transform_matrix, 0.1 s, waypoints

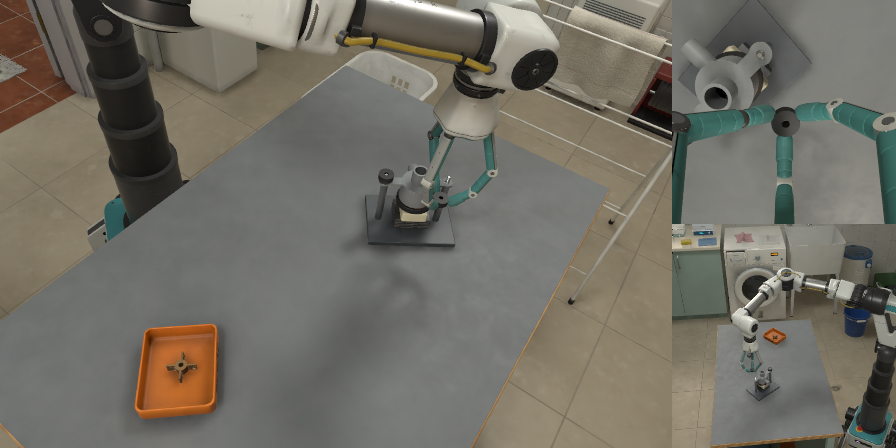R 440 -610 126, 0 0 -100, -4 -100 0, 20, tips 0 -15 199, 15 9 199, -14 9 199. Base. Camera 64 -1062 706, 27 59 -76, 94 -34 7
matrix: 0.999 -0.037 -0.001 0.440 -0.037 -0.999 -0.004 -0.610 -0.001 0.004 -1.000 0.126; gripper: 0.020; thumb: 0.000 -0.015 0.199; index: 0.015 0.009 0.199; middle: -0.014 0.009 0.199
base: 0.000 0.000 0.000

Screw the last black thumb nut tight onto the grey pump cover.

matrix: 0.849 0.528 0.000 0.467 0.528 -0.849 -0.003 -0.579 -0.001 0.003 -1.000 0.146; gripper: 0.005; thumb: 0.000 -0.007 0.196; index: 0.005 0.002 0.195; middle: -0.003 0.002 0.195
